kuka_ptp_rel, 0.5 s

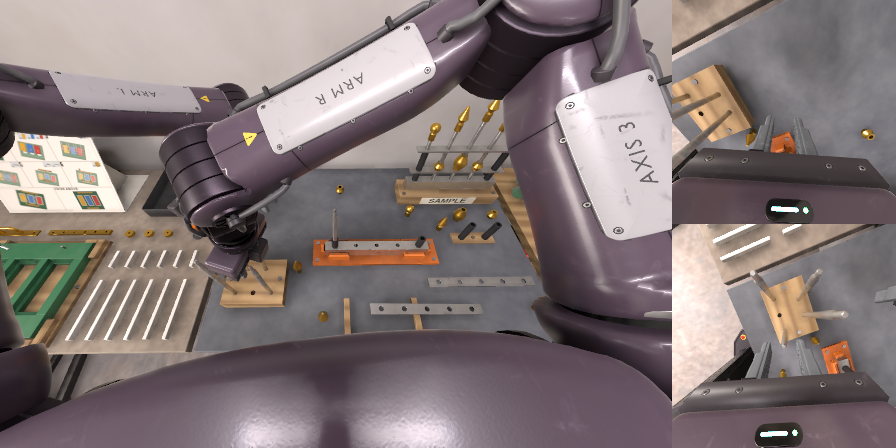R joints 121 -6 -104 106 -56 16 138, 330 153 1095, 7 20 -98, 93 -36 0, 36. L joints 115 20 -131 87 -58 24 -147, 542 137 1023, 0 0 -100, 84 -54 0, 27. Torso joints 821. Base. Camera 126 -6 1519, 55 -6 -83, -11 -99 0

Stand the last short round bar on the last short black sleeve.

R: PTP_REL {A1 -4.50, A2 -2.75, A3 -5.45, A4 -1.20, A5 3.57, A6 -5.15, A7 -0.84}
R: GRIP(0.0)
L: PTP_REL {A1 -0.04, A2 0.02, A3 0.01, A4 0.11, A5 0.04, A6 -0.13, A7 0.09}
SET_torso({t1 0.8})
